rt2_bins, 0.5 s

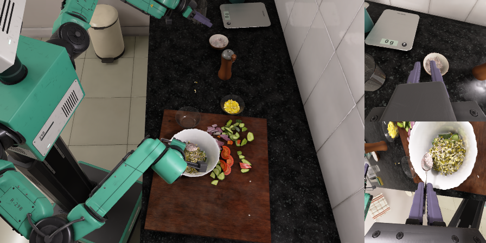R 446 87 144, -16 64 -75, -14 -77 -62, 6. L 364 701 102, 70 33 -63, 55 -82 18, 20. Camera 612 -341 1021, -17 50 -85, 94 33 0

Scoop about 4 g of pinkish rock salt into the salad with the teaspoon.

0 138 122 130 168 182 133 255 128 128 129 128 128 128 191
